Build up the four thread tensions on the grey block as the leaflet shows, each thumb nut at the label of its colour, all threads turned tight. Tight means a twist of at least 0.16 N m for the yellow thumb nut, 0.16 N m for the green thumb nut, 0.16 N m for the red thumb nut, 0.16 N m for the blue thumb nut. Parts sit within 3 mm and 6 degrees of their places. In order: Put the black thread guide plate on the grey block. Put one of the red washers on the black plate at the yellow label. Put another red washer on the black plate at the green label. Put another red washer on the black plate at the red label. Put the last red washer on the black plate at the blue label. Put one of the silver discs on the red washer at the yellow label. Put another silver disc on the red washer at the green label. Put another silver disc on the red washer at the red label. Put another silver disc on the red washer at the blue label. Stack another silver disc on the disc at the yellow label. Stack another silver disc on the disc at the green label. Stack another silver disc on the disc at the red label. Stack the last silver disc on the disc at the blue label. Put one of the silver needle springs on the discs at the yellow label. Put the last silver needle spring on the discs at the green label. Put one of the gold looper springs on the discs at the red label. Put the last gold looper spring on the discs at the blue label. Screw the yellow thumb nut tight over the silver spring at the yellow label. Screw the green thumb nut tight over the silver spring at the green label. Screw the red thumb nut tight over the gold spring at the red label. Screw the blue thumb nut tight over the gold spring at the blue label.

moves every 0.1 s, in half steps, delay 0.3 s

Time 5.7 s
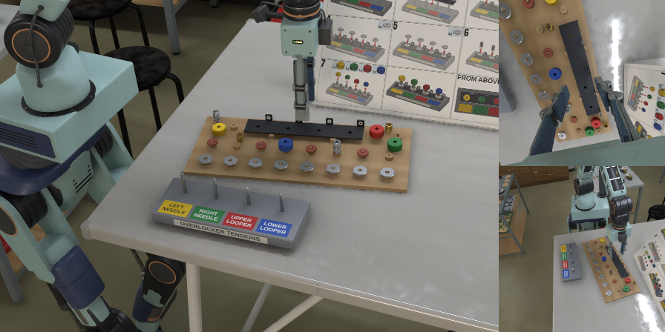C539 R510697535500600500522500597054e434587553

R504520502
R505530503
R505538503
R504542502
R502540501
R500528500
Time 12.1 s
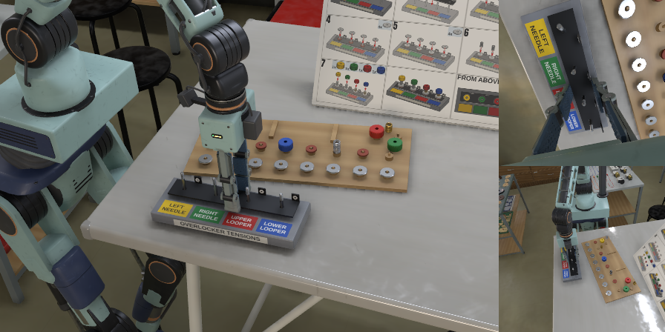C539 R478708485500600500535500594039e428586536

R500500500500500500510
R500500500500500500509
hold
hold
R500498500
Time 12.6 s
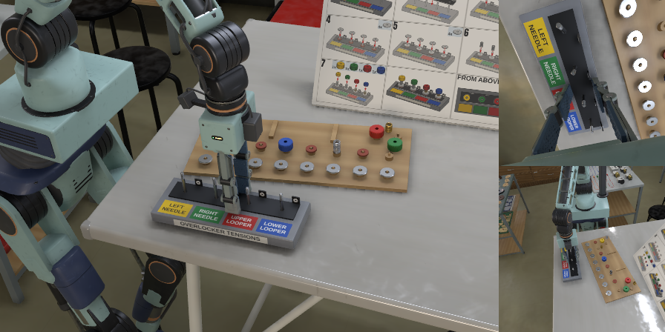C539 R478708485500600500535500594045e428586536

R500486500
R500472500
R499456502
R498448504500498500500
R497454512500486500500
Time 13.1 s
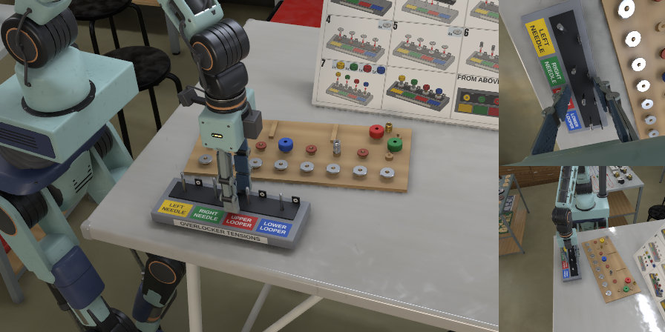C539 R478706485500600500535500594048e427586536

R493464523500472500500
R488478545502452501500
R481490564500432500487
R476502579500418500500
R474508589500406500500
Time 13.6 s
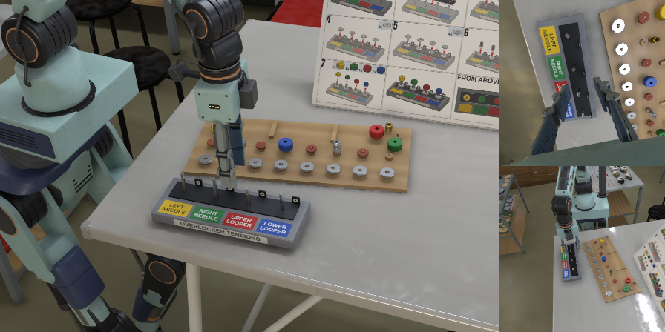C539 R477695489501600500520500598048e421582540

R474514589500404500500
R474520589501404503500
R475524586501408503500
R479524578502416501500
R482520562502432501500
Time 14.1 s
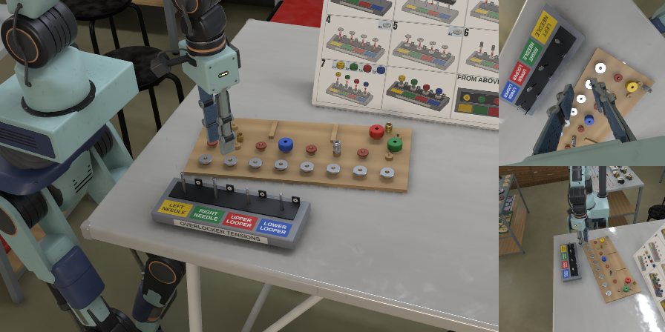C539 R470696511501600499440501580035e408577548

R485516546502448501500
R491510529500468500500
R495504515500484500500
R498500508
R501500503502498501500
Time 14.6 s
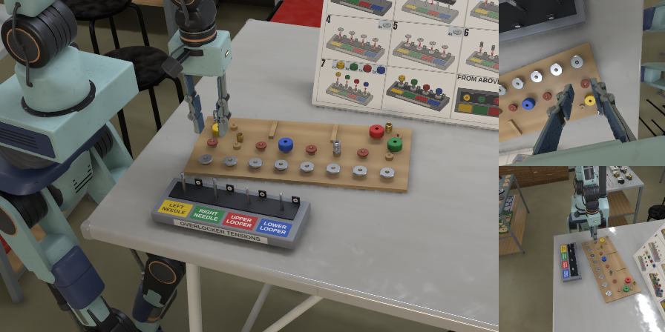C539 R465702529500600500404500526035e402575552

R500502500
hold
hold
hold
R500514500
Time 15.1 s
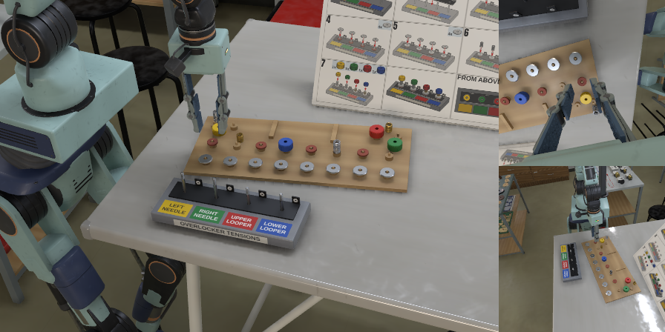C539 R465702530500600500402500521035e402575553

R500528500
R500534500
R498528499
R498522499
R500514500
R500508500
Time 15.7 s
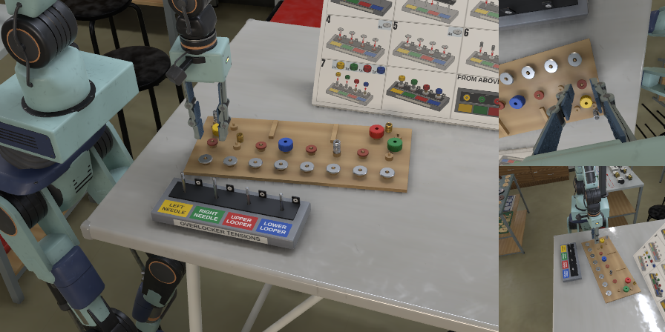C539 R465707530499600500402499522035e406576551

hold
hold
R500500500501500498480
hold
R500500500500500500500
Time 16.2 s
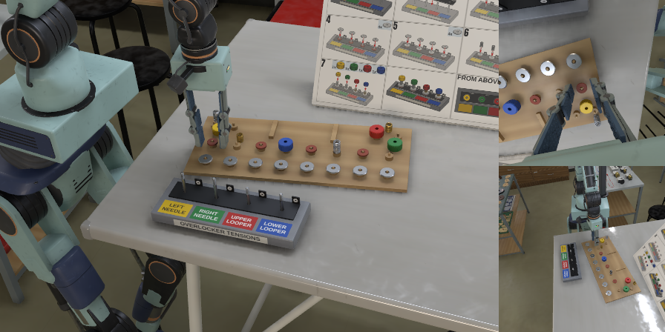C539 R465711530500600500402500522035e408576550

hold
hold
hold
R500500500500500500493
R500500500500500500504
hold
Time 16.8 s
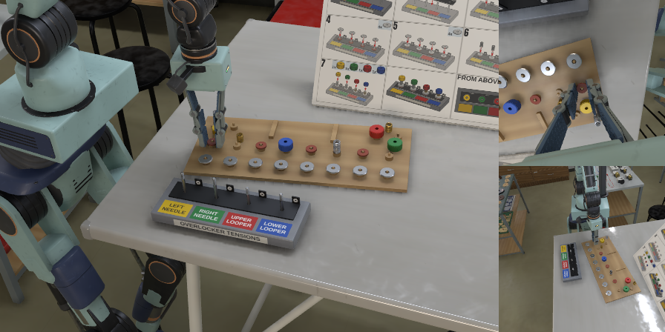C539 R465711530500600500402500521020e408576550

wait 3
R499490502
R499478502
R500470500
R499466497
R497460488500502500500
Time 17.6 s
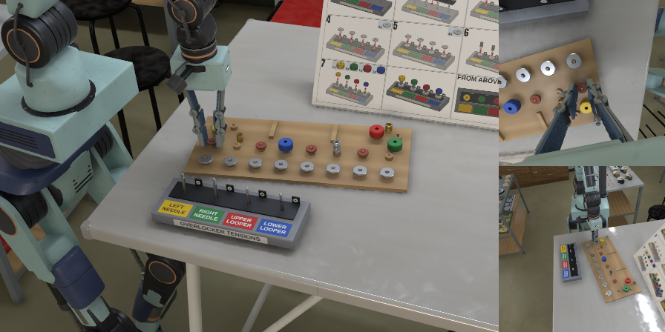C539 R465710530500600500402500521020e407576551

R493456472
R487462452500504500500
R483470432500508500500
R479480417499510502500
R475488407499510502500
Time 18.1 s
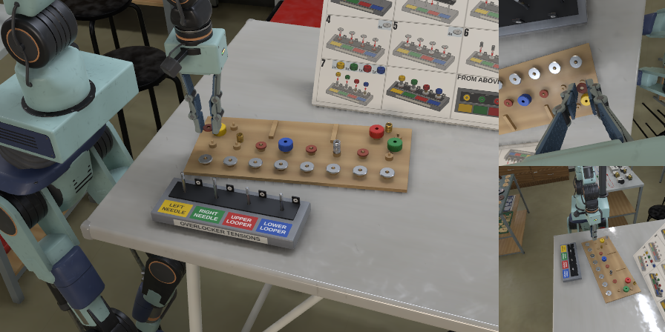C539 R464700528500600500403500522020e400575553

R474496409500508500500
R477500417500508500500
R483500432497508501500
R487500448497506501500
R492500470
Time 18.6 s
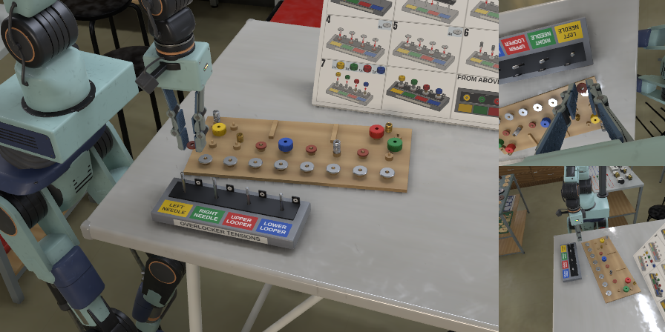C539 R458695505500600501405500530020e400575549

R494500484
R499500493
hold
hold
R500500500
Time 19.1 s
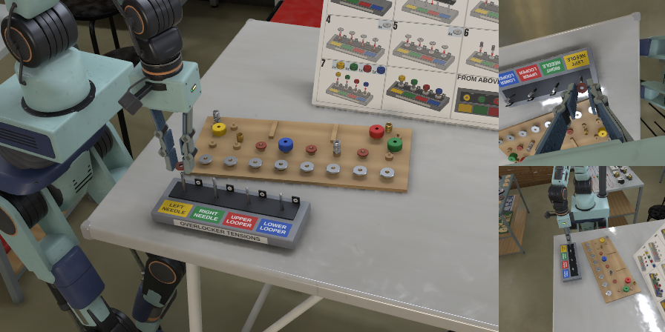C539 R454695493500600500406500534020e403576545

hold
R500500500500502500500
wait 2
R500506500
R500514500
R500518500
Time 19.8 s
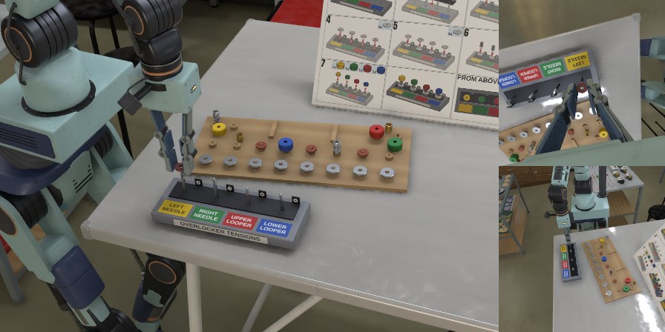C539 R455695493500600500406500535020e403576545

R499520502
R500530500
R500540500
R500540500
R500528500
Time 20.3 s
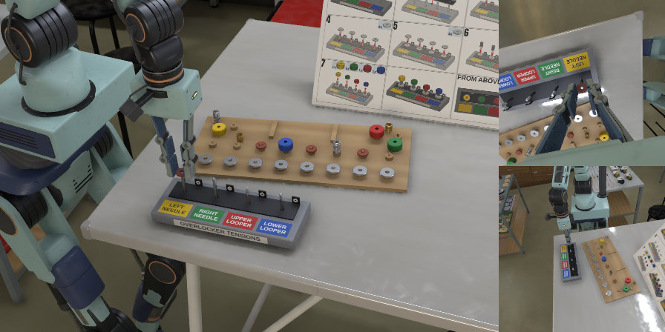C539 R454698493500600500406500535020e405576544

R500518500
R500512500
hold
hold
hold
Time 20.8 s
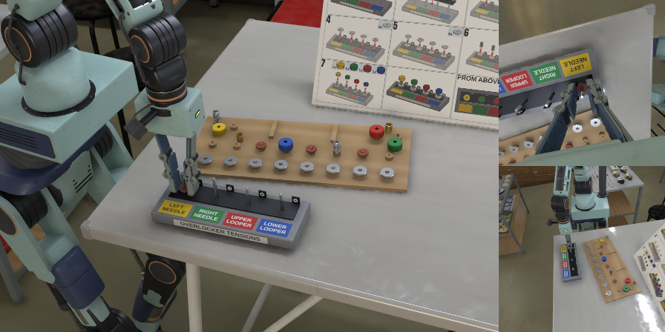C539 R455707493500600500406500535020e409578540

hold
R500500500500500500510
R500500500500500500507
hold
R498502499
R498494499
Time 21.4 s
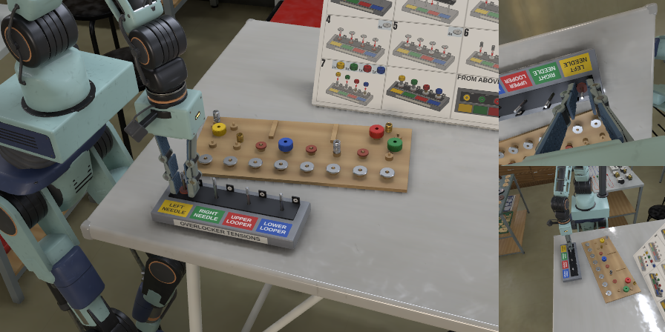C539 R455707493500600500406500535024e409578540

R498482499
R500466500500500500508
R502452501
R505450504
R512458512500498500500
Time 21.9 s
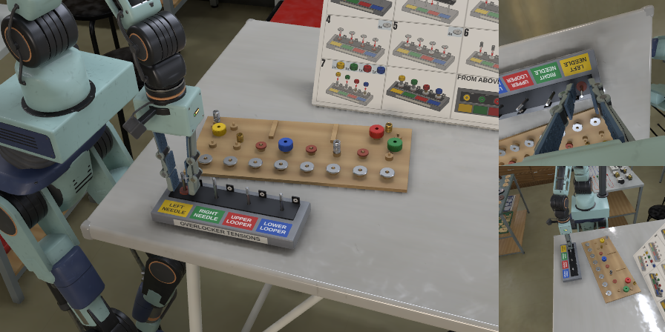C539 R454705493500600500406500535027e408578541

R528472526500496500500
R543486540500494500500
R555498552500494500500
R561506559502494501500
R567512564502492501500
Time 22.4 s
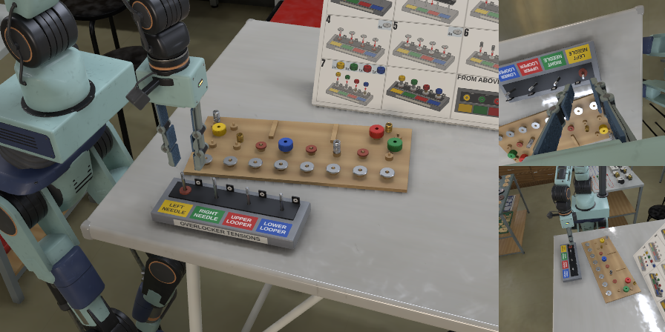C539 R459694497500600500406500533035e403576546

R565518564500492500500
R563522563501492498500
R562524560501492498500e543512507
R554522550500494500500
R542518542501496498500
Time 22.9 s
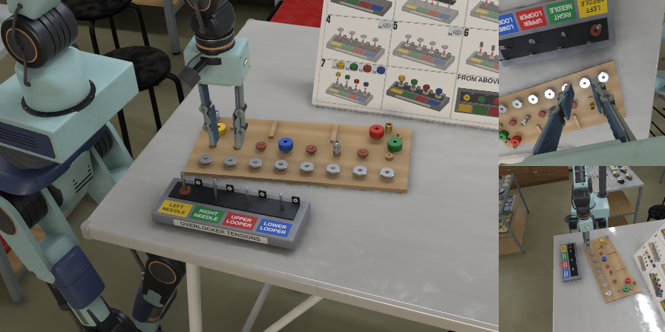C539 R476697514499600500403500526035e410577546

R528512526501498498500
R516506514501498498500
R507502508
R503502504
hold
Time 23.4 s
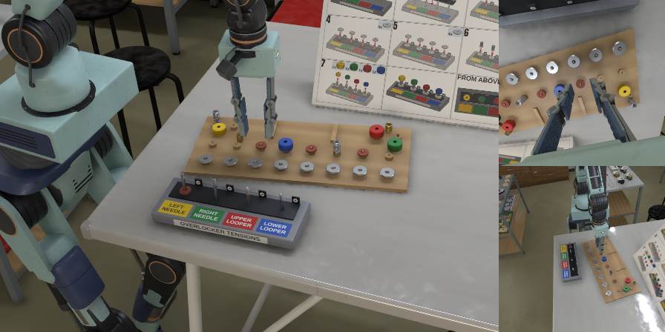C539 R487702525500600500402500522035e420580548

hold
hold
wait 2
R500514500
R500528500
R500534500
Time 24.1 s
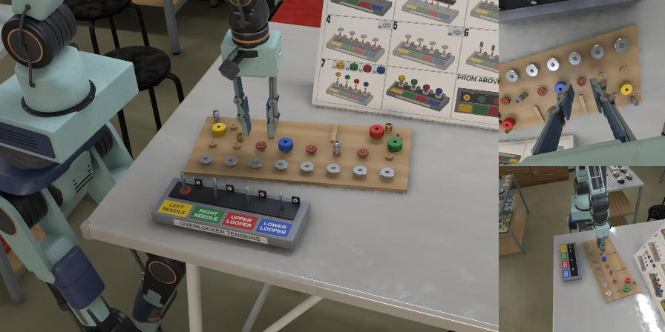C539 R488702525500600500402500522035e420580548

R502530501
R500522500
R500512500
R500506500
R500504500
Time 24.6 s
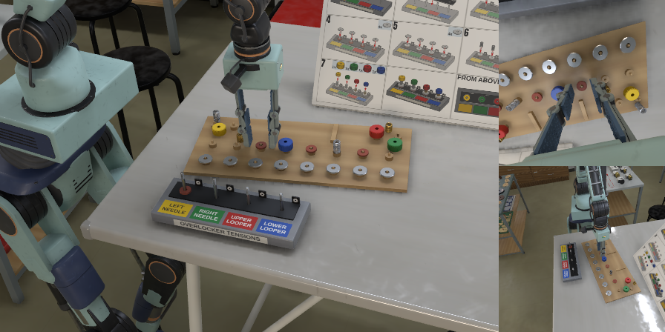C539 R488709525500600500402500522035e424582546

hold
hold
R500500500500500500480
hold
hold
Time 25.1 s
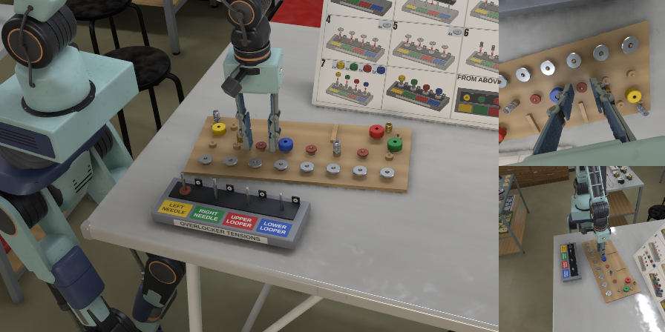C539 R488711525500600500402500522035e425583546

hold
hold
hold
R500500500500500500493
R500500500500500500504
hold
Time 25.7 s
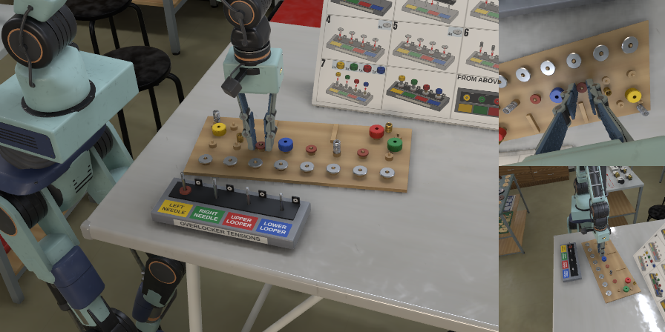C539 R488711525500600500402500522020e425583546

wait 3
R500490500
R500478500
R500468500
R498464499
R494460489
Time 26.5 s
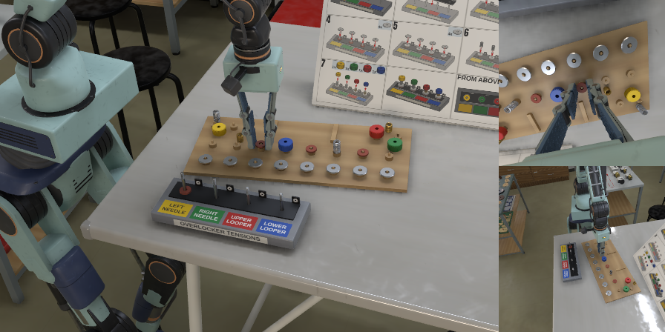C539 R488709525500600500402500522020e425583546

R486456474500502500500
R475460451500506500500
R465470433500508500500
R457482416499510502500
R453490407499510502500
